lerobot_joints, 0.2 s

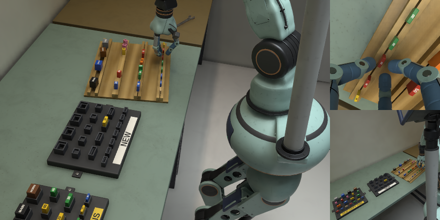R joints 31 21 117 7 35 -47, 350 -221 58, 0 0 -100, 98 17 0, 17, tips 0 -23 146, 12 7 147, -11 7 147. Torso joints 273. Base. Camera 150 1034 864, 10 -75 -65, -98 -19 7
{"j1.pos": 31.0, "j2.pos": 20.9, "j3.pos": 117.4, "j4.pos": 7.1, "j5.pos": 35.0, "j6.pos": -46.6, "grip.pos": 12, "thumb_x.pos": 0.0, "thumb_y.pos": -22.9, "thumb_z.pos": 146.4, "index_x.pos": 11.9, "index_y.pos": 6.6, "index_z.pos": 146.6, "middle_x.pos": -11.3, "middle_y.pos": 6.5, "middle_z.pos": 146.7, "t1.pos": 273.1, "forward.pos": 0.0, "left.pos": 0.0, "turn_left.pos": 0.0}

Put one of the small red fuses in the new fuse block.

{"j1.pos": 31.0, "j2.pos": 22.3, "j3.pos": 117.6, "j4.pos": 7.4, "j5.pos": 33.4, "j6.pos": -47.3, "grip.pos": 12, "thumb_x.pos": 0.0, "thumb_y.pos": -23.3, "thumb_z.pos": 146.4, "index_x.pos": 12.0, "index_y.pos": 6.7, "index_z.pos": 146.6, "middle_x.pos": -11.4, "middle_y.pos": 6.6, "middle_z.pos": 146.7, "t1.pos": 273.1, "forward.pos": -0.1, "left.pos": -0.1, "turn_left.pos": 0.0}
